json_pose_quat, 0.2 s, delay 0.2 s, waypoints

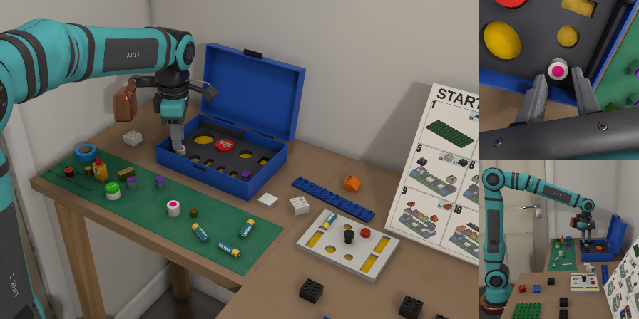R 626 100 837, 0 0 -100, -86 -52 0, 31. Camera -196 -624 1582, 67 45 -59, 56 -83 0
{"arm": {"position": [0.626, 0.100, 0.837], "rotation": [0.002, 0.871, -0.492, 0.001], "gripper": 0.031}}

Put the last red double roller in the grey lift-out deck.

{"arm": {"position": [0.523, 0.191, 0.877], "rotation": [-0.001, 0.987, -0.161, -0.001]}}
